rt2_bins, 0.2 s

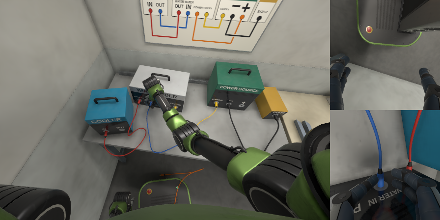R 653 31 954, 23 39 -89, 23 87 43, 24, tips 0 -21 146, 12 20 147, -12 20 147. L 37 216 653, -2 0 -100, -100 0 2, 126, tips 0 75 145, 12 -74 147, -12 -74 147. Base. Head -7 57. Camera 103 -7 1722, 53 -6 -84, -12 -99 0

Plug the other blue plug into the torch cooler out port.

0 96 126 138 127 119 114 206 128 128 128 128 128 128 128 128 128 128 128 128 128 128 128 0 128 128 128 128 128 128 128 128 128 128 128 128 128 128
